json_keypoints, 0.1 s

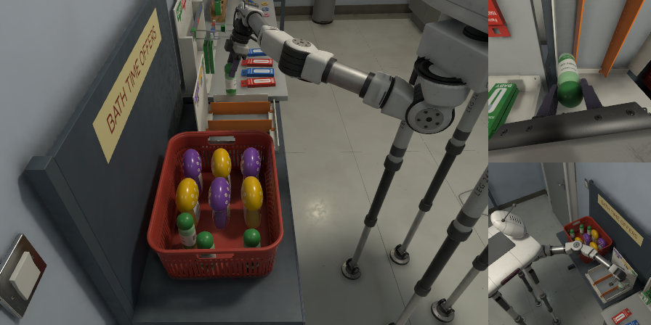R 573 -626 184, 33 -2 -94, 7 100 0, 41. Base. Camera 909 552 839, -22 -70 -68, -94 33 -2
{"arm": {"points": [533.5, -623.7, 297.5, 571.0, -656.7, 184.2, 575.0, -595.6, 184.3]}, "base": [0.0, 0.0, 0.000]}

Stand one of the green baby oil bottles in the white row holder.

{"arm": {"points": [534.7, -623.8, 293.3, 572.3, -655.1, 180.0, 576.1, -597.2, 180.1]}, "base": [0.1, 0.0, 0.000]}
